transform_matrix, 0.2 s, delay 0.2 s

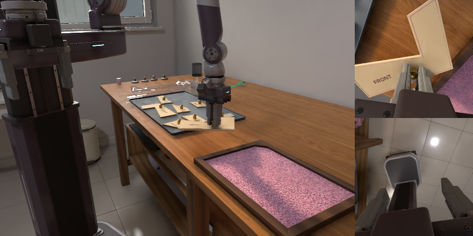R 304 -173 276, 0 0 -100, 0 -100 0, 94. L 412 301 79, 0 1 -100, 100 -7 0, 14. Base. Camera 820 -386 380, -60 73 -34, 78 63 -3
right matrix: 1.000 0.000 -0.002 0.304 0.000 -1.000 -0.002 -0.173 -0.002 0.002 -1.000 0.276; gripper: 0.094
left matrix: 0.075 0.997 0.002 0.412 0.997 -0.075 0.007 0.301 0.007 0.001 -1.000 0.079; gripper: 0.014
base: 0.000 0.000 0.000

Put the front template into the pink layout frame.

right matrix: 1.000 0.000 -0.001 0.304 0.000 -1.000 0.000 -0.174 -0.001 0.000 -1.000 0.276
left matrix: 0.475 0.880 0.011 0.488 0.880 -0.475 0.002 0.226 0.007 0.009 -1.000 0.079; gripper: 0.000
base: 0.000 0.000 -0.001
